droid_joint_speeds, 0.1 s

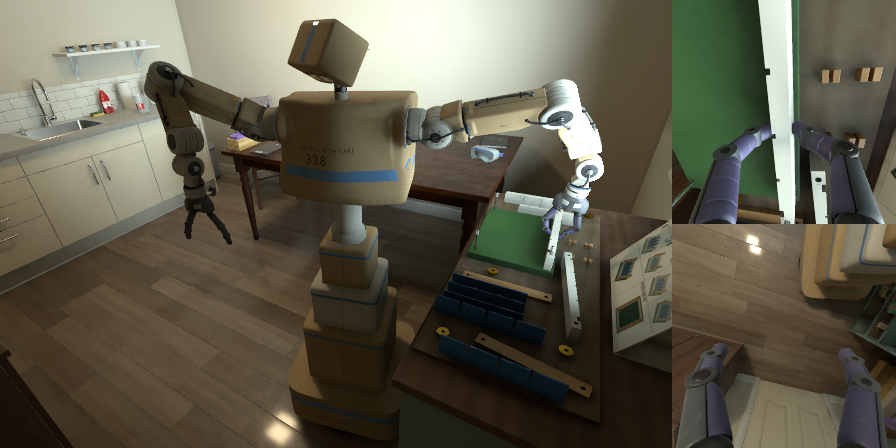R joints -38 136 19 129 -46 10 67, 296 -367 148, 0 0 -100, 0 100 0, 126, tips 0 -74 146, 0 74 147. L joints -17 108 -109 81 39 33 -4, -74 673 72, -4 -14 -99, 26 95 -15, 15, tips 0 16 146, 0 -16 146. Torso joints 519. Base. Camera 1073 329 713, -82 -29 -49, -30 95 -6

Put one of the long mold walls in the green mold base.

[0.00, 0.00, 0.00, 0.00, 0.00, 0.00, 0.00, 0.00, 0.000, 0.000, 0.000, 0.000, 0.000, 0.000, 0.00, 0.00, 0.00, 0.00, 0.00, 0.00, 0.00, 0.83, 0.000, 0.030, 0.004, 0.000, -0.025, 0.002, 0.000, 0.000, 0.000, 0.00]
